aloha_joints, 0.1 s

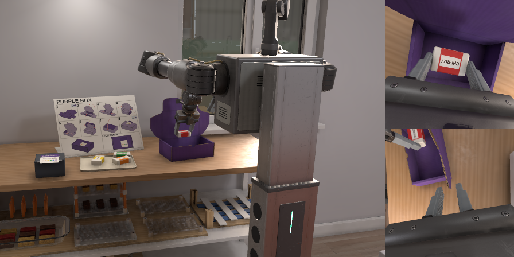R joints 99 6 -125 48 -40 50 -120, 689 -56 206, -5 51 -86, 100 9 -1, 26. L joints 95 16 -112 100 -68 -24 -2, 588 134 125, 42 4 -90, 8 -100 0, 68. Torso joints 759. Base. Camera -1327 832 647, 90 -35 -24, -36 -93 3
[1.654, 0.285, -1.953, 1.751, -1.189, -0.424, -0.037, 0.61, 1.733, 0.098, -2.181, 0.833, -0.691, 0.878, -2.099, 0.24, 0.759, 0.000, 0.000, 0.000]

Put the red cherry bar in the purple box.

[1.617, 0.117, -1.930, 1.583, -1.202, -0.401, -0.019, 0.61, 1.733, 0.098, -2.180, 0.834, -0.691, 0.876, -2.099, 0.24, 0.759, 0.000, 0.000, 0.000]
